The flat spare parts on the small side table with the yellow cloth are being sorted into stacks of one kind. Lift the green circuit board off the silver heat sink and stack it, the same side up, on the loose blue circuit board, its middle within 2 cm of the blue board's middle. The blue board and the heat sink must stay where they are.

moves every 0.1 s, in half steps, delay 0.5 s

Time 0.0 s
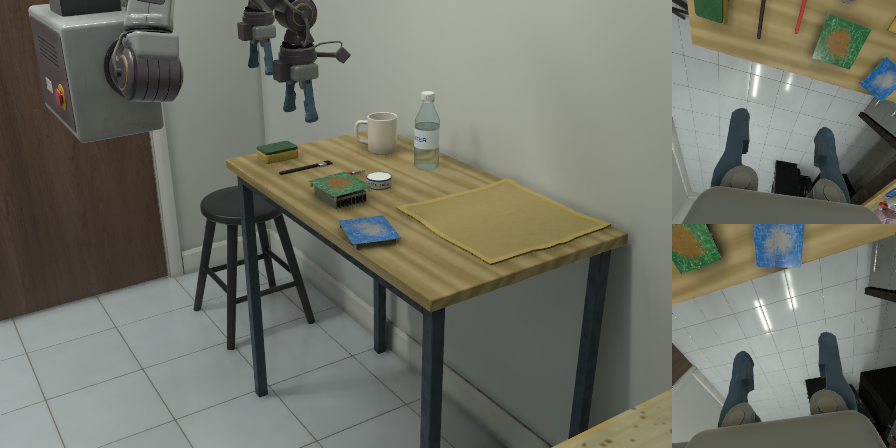C524 R477605601500600500550500413072e423516600 L454599675500600500550500413072e395524687

hold
B503497497
B511488490
B521477481
B530467472
B535460467
B538457465
B537458465
B533463469
B525472476
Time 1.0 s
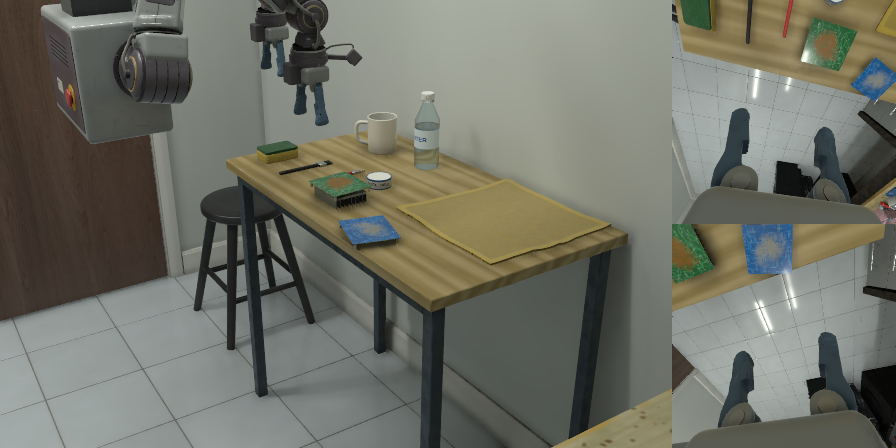C524 R487605592501600500545500411072e433516594 L468600668500600500545500411072e410524683

B516482485
hold
hold
hold
hold
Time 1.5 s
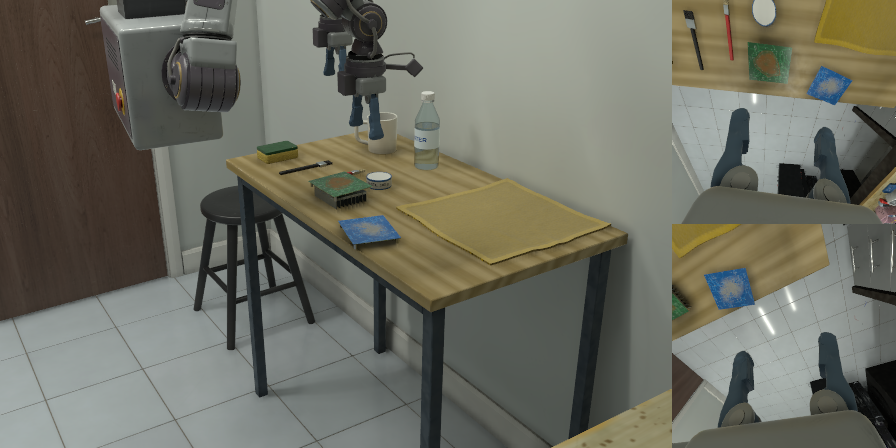C524 R509604569501600500534500406072e456516578 L499599646500600500534500406072e442524669

hold
hold
R500502504500498500468 L499502503500502500468
R499512520500488500500 L497514508499510498500
R497524540502474499500 L492528518499520498500
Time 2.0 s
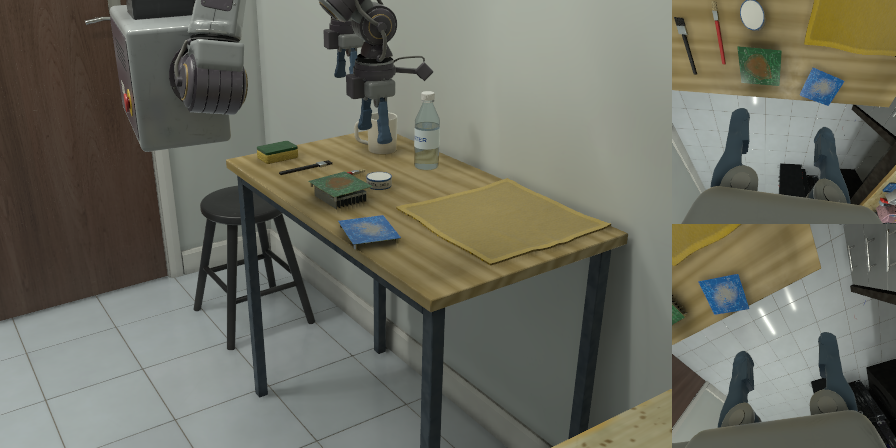C524 R510605568500600500534500406072e457516577 L501600645500600500534500406072e445524667

R495542567504456498500e515506509 L485546532500534496500
R493554589505442496500e524504497 L481560542500546496500
R492564607505432496500e540508488 L478570548500556494500
R491568616505426496500e551516499 L476576553500560494500
R491572622505422496500e563526507 L475580555500562494500
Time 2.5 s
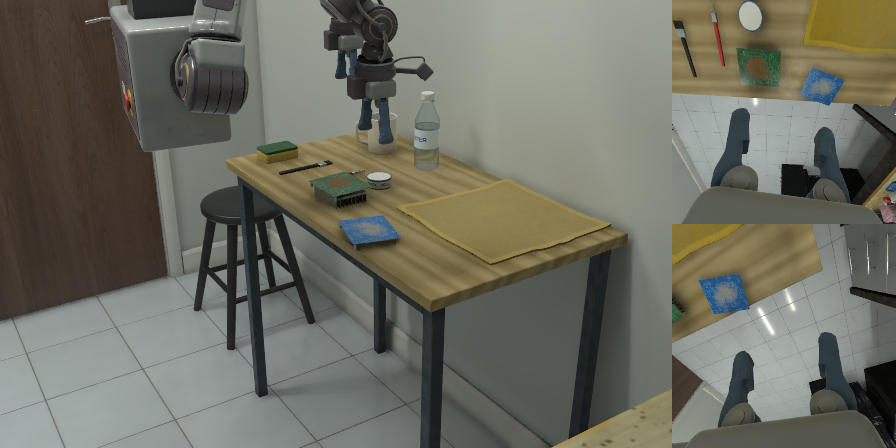C524 R510607571500600500540500408072e458517578 L500602646501600500528499404067e445524669

R492572624507420495500e568536520 L475582555500562494500
R492572624507420495500e568546530 L475582555499562492500
R490572625507420495500e566556540 L475580555501562491500
R490574625507420495500e564566545 L475580555501562491500
R490574625507420495500e562576546 L474580554501562493500
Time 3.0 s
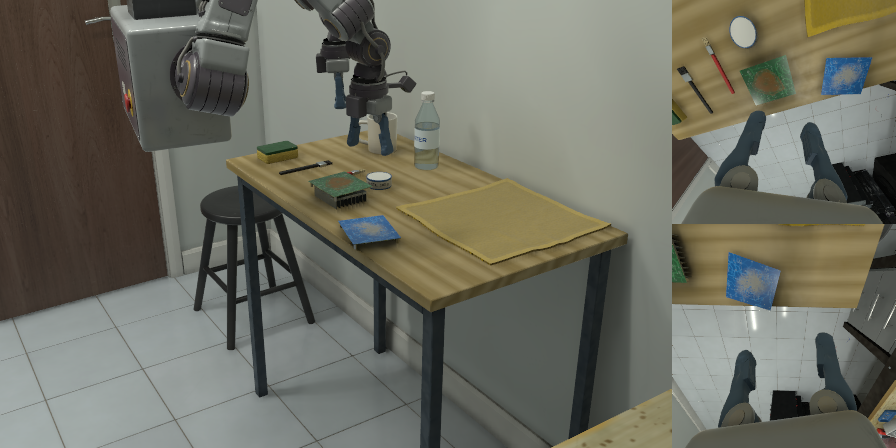C524 R508621594501600503580501440058e467520579 L495618657505600498487499401040e446526675

R491572620507422497500e556582547 L476580553500562494500
R490566614507426497500e545586547 L475574551500558494500
R492558598505436496500e533580543 L479566545500550494500
R493550583505446496500e521570537 L480554536500542496500
R496536560503462497500e513554527 L486538525500532496500
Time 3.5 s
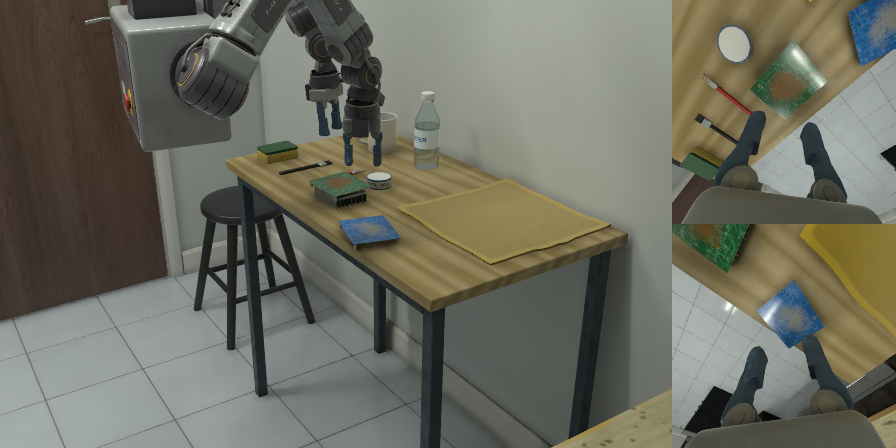C524 R506638622501600508600499499040e482533588 L490636669509599494442501419040e450532683

R499524539504474498500e506536519 L492524516501520497500
R500512522e507522506 L497514508501510497500
R502506510502494499500e506512500 L500506504
Re506506498 L501502502500502500500
hold
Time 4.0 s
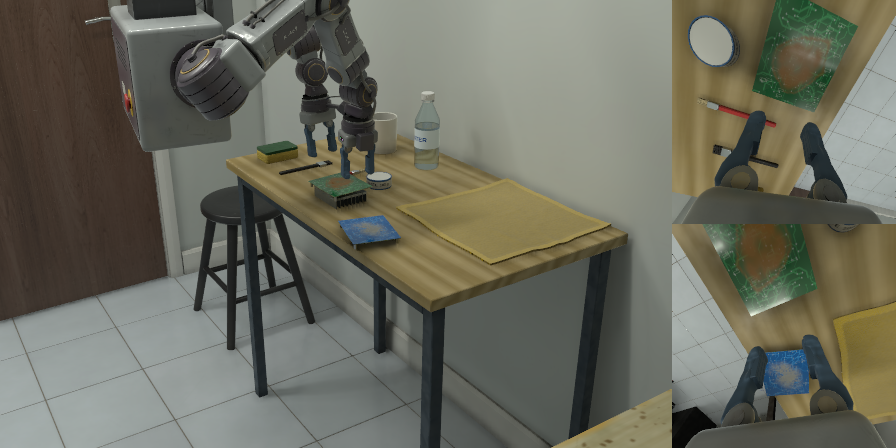C524 R504651643498599511589497546040e489550597 L485651679510599490415504448040e454540690

R500500500 L500500500
hold
hold
hold
R501516502499500503500e510518498 L502516499499500503500
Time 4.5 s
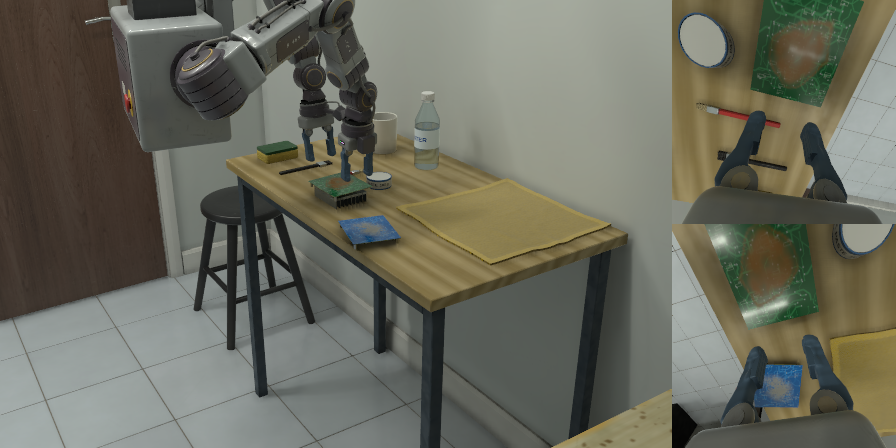C524 R505652645498599511587496550040e490553598 L485652680510599490413504451040e455542690

R503532501e517536500 L504532498500498504500
R501546502500500504500e517546504 L503544497
R501546502e515546505 L503546497
R499544503e512542504 L501544497
R499538503e509538505 L502538499
R500530504e503530507 L503528497
R498520505e500520506 L502518495
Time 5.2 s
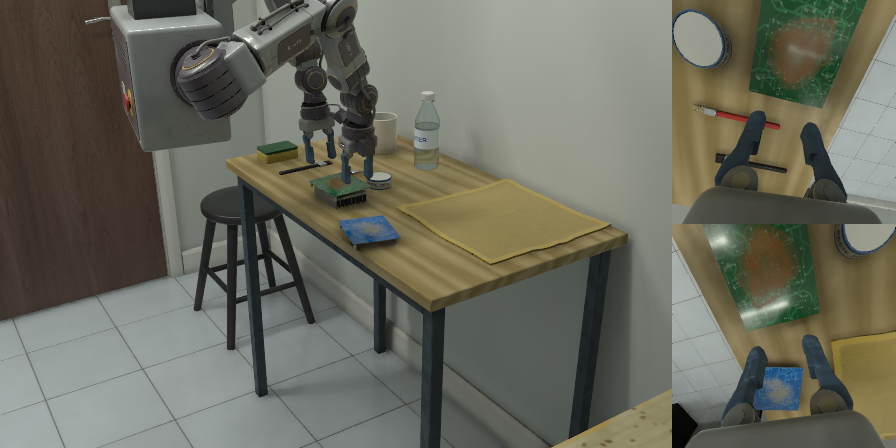C524 R505656646496599511587498550040e493558598 L485657680509599490414502450040e458546690

R495510509e500514504 L505510491
R494506511e497512508 L506506489
R494502511e498510505 L508502488
R494500511e501510502 L506500489
R495498509 L505498491
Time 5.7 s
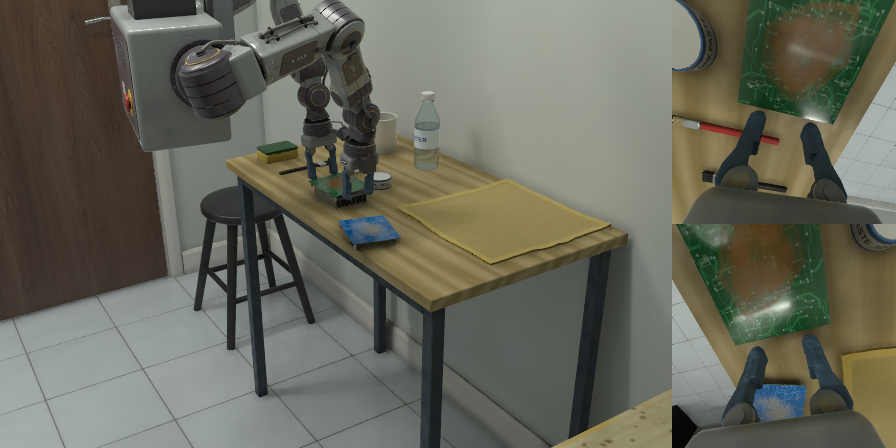C524 R505664646496599511587498550040e494566599 L486664679508599490414502450040e462552690

R495492509 L505492491
R495486509 L505484491
R495478509 L503476492
R495472509 L503472492
R494468507 L503470492
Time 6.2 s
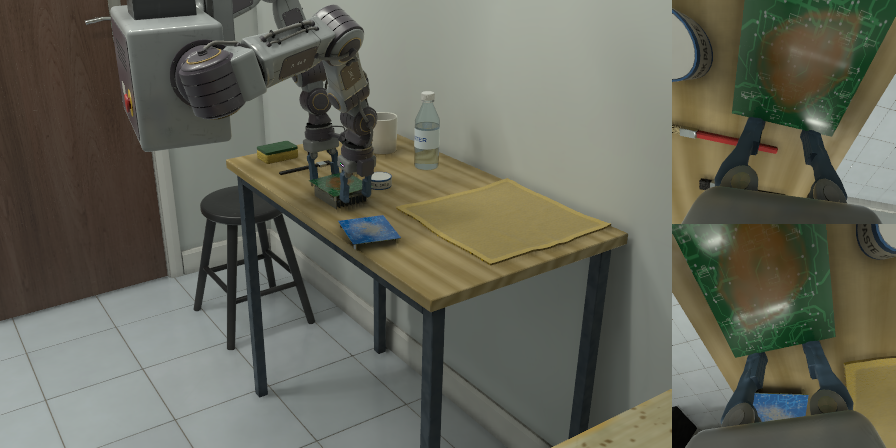C524 R504665648496599511587498550040e494568600 L487666677508599490414502450040e463553689

R494472507 L505474491
R494480507 L506480493
R495488509 L504488494
hold
hold
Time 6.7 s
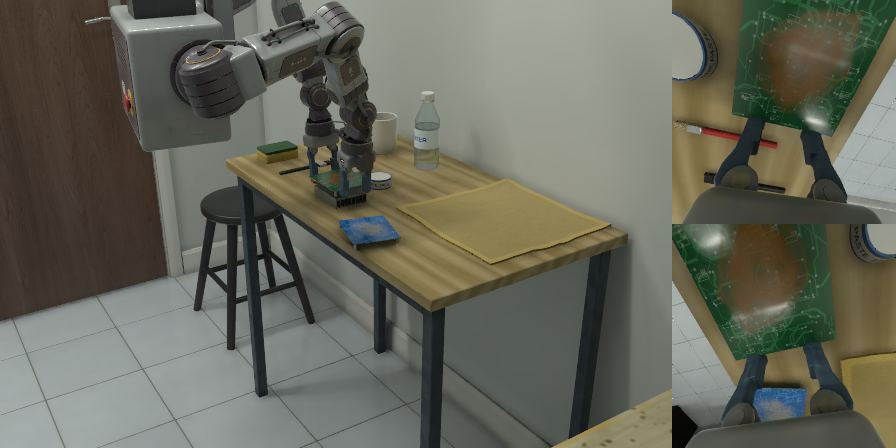C524 R504661648496599510587498550040e494564599 L487661677508599491414503450040e461549689

hold
R497496493 L511494478497502499500
R500492474501504502500 L515490462498506501500
R504490451501508502500 L523488441498510501500
R508490434501510502500 L530490425497512499500
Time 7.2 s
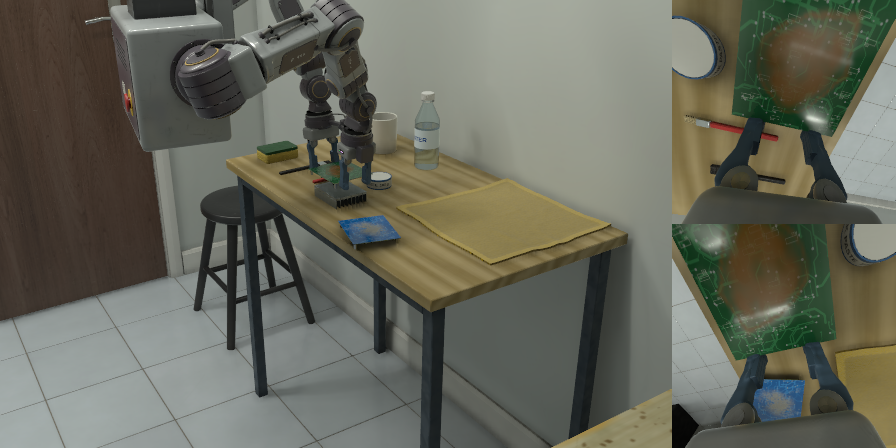C524 R504658648496599510587498550040e494562599 L487658677508599491414502450040e460547688

R510492423501512502500 L534492413497514499500
R510494414501514502500 L535494406497514499500
R511496411502514504500e528480426 L536496401498514501500
R513498409502514504500e527484422 L537498399497514499500
R513502409502514504500 L537500399499516498500
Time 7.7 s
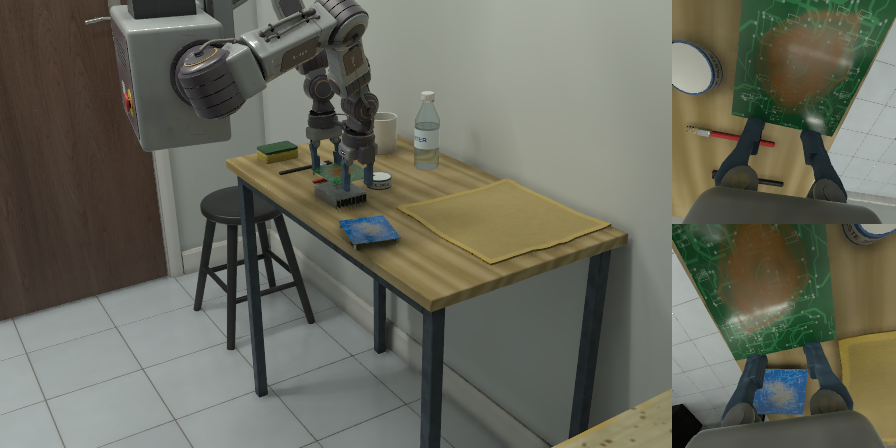C524 R505656640497599510589498546040e497558593 L490657670507599490411501454040e462546683

R513504410502514504500 L537502399499516498500
R512506413502514504500 L534506402497514499500e518532454
R511508420501514502500 L533508407497514499500e518542471
R509510432501512502500 L530510419497512499500e517544478
R508510445501510502500 L523510430497510499500e514542477
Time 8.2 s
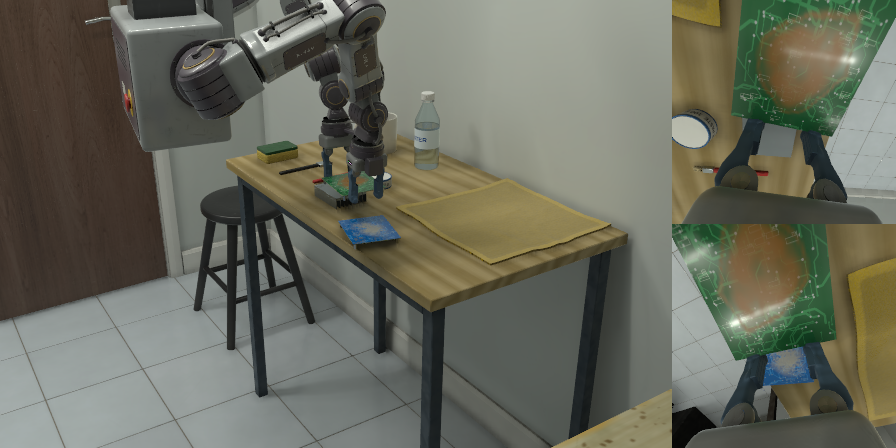C524 R509656619498599511594498535040e503554576 L497656650505599489407501464040e466549670

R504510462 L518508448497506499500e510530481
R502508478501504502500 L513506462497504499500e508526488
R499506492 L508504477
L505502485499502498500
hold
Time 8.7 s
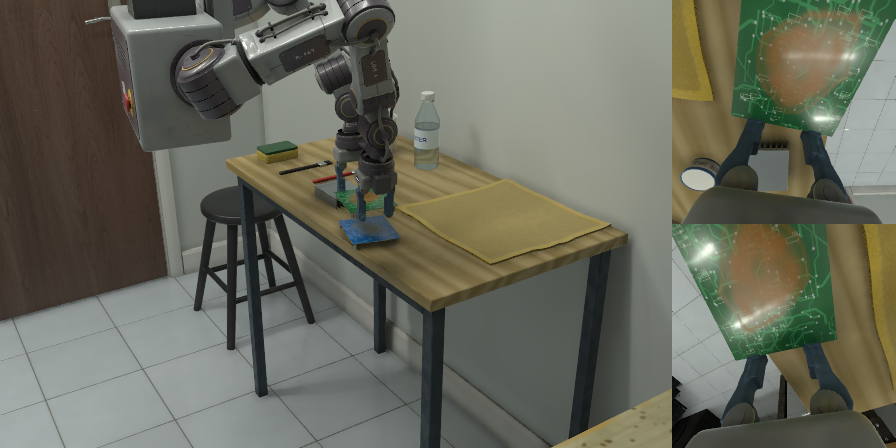C524 R512658599498599511597499525040e505553562 L504658631503599489403500475040e470557663

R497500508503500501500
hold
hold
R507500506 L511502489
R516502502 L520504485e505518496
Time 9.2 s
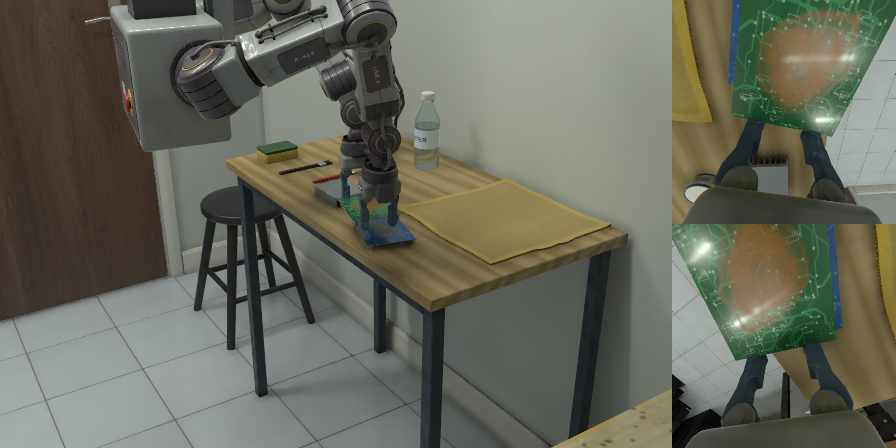C524 R513659596498599511597499524040e506553559 L505659628502599489403500476040e471560661

R524506501503498501500 L527506482497498499500e506526493
R528508499 L532506483e506528493
R526510500 L528510484
R522512500 L524512484
R512520504 L516520487
R505526507 L509528490
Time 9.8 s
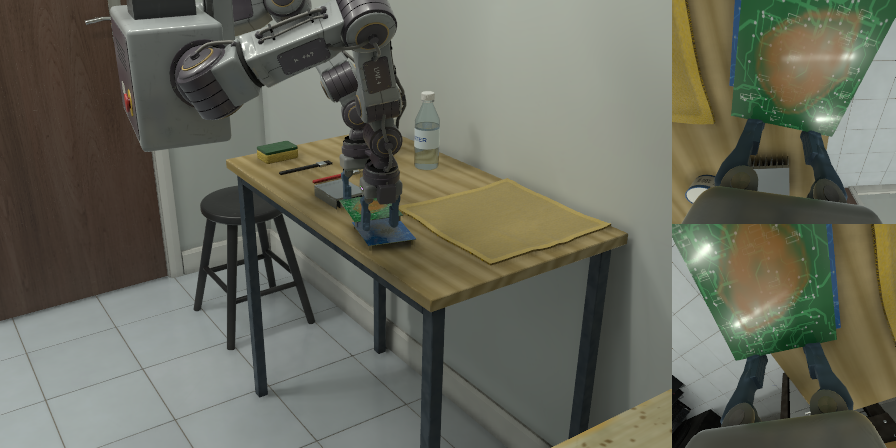C524 R515660595498599511597499524040e506554559 L507660628503599489403500476040e471563661

R499528509 L503528492e504532498
R497522510 L501522493e503528503
R497516508 L501514491
L501508491
hold
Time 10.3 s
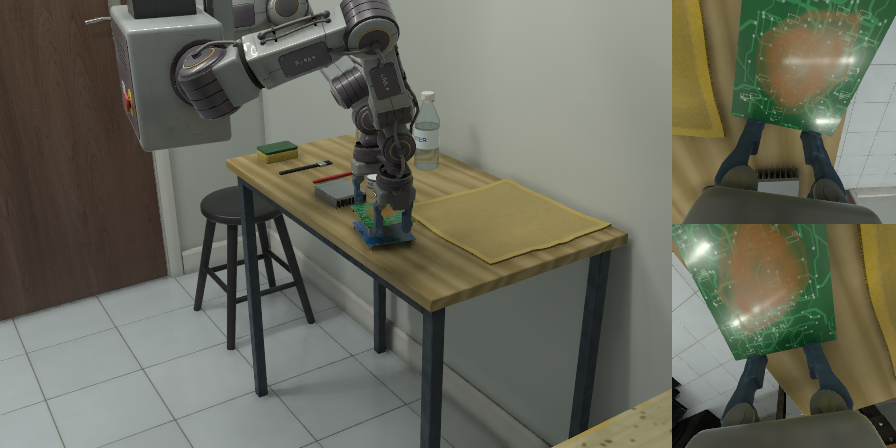C524 R520663594498599511597500524040e507558559 L512663626502599489403500475040e472569658

R497500510 L503502492
hold
hold
hold
R498500505 L500498496
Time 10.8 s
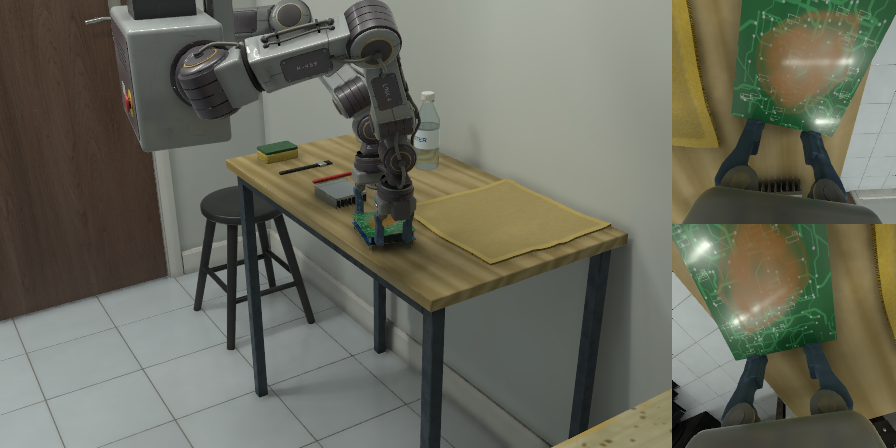C524 R520667594498599511597500524040e508560560 L512667626503599489403500476040e473572659

R499500503 L499498498
R499500498 L499498503
R502500495 L499500507
R503498492 L497500510
R504498490 L498500512
R503498490 L497498510
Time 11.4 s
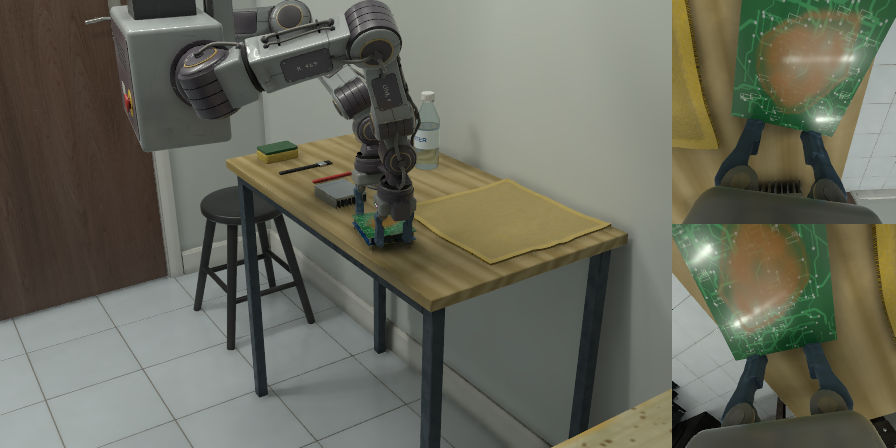C524 R520667594498599511597500524040e508560560 L512668626503599488403500476040e473572659

R503494490 L497494510
R501486493 L499484507
R500474494500498500515 L498474505500500500515
R500456496 L500456504
R502440495498500501532 L500440504500498500531
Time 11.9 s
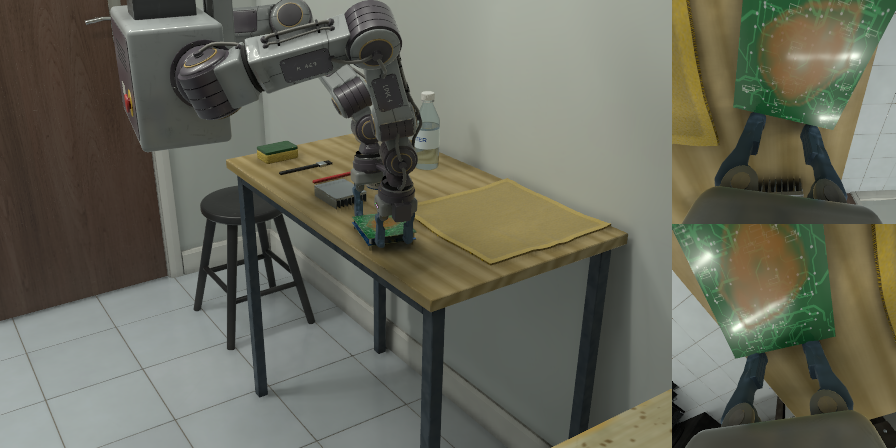C524 R521667593497599512597500524040e508560558 L511667628503599488403500475040e473572661

R502426495 L500426506
R501420493e475448469 L499420507
R501426493e474452467 L499426507
R501438493e476460477 L498438505
R500458496 L499458503
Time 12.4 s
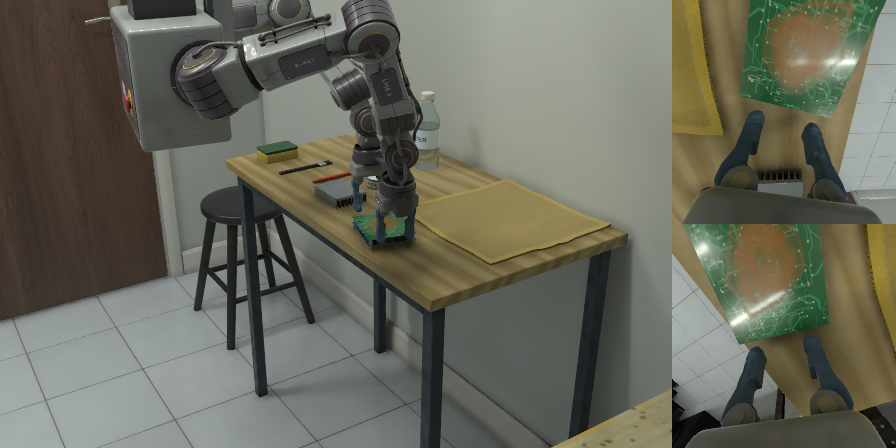C524 R521661591497599512597499525049e506554556 L511662629504599488403500475050e472565663

R500476500 L499476503
R500490500
L500496500
hold
hold
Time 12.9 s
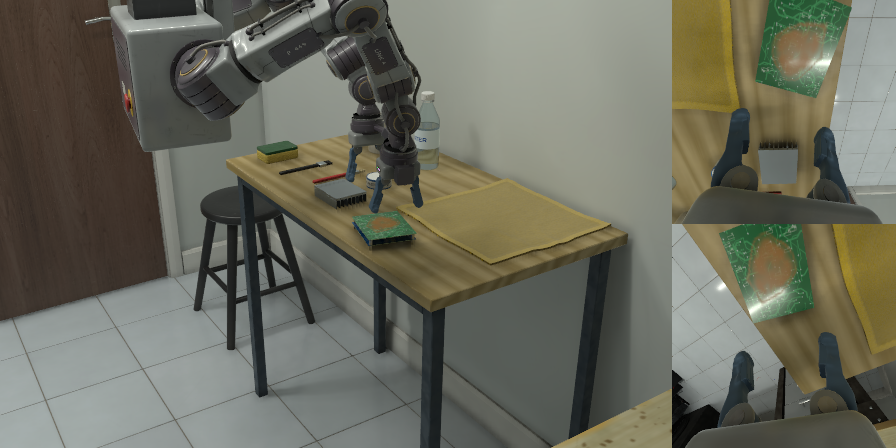C524 R521645589497599512597500525072e500544551 L511646630504599488403501475072e469554666

hold
hold
hold
hold
hold
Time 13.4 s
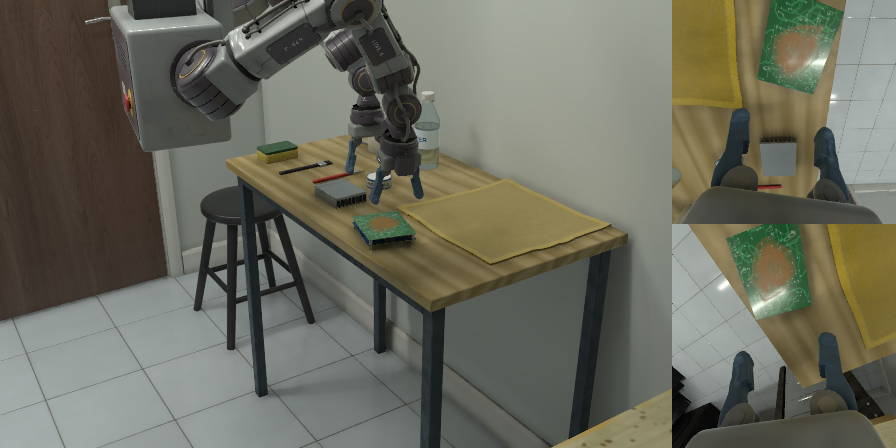C524 R521643589497599511597500525072e500543550 L511643631503599488403500475072e468553666

hold
hold
hold
hold
hold
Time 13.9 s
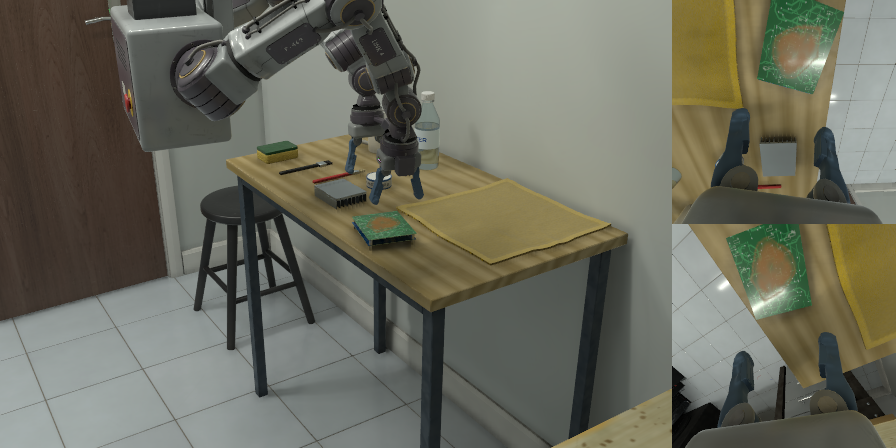C524 R521643589497599511597500525072e500543550 L511643631503599488403500475072e468553666

hold
hold
hold
hold
hold
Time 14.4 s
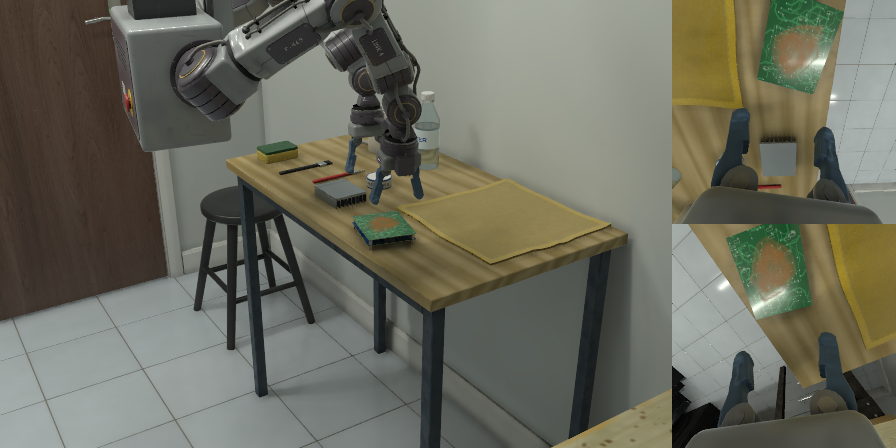C524 R521643589497599511597500525072e500543550 L511643631503599488403500475072e468553666

done
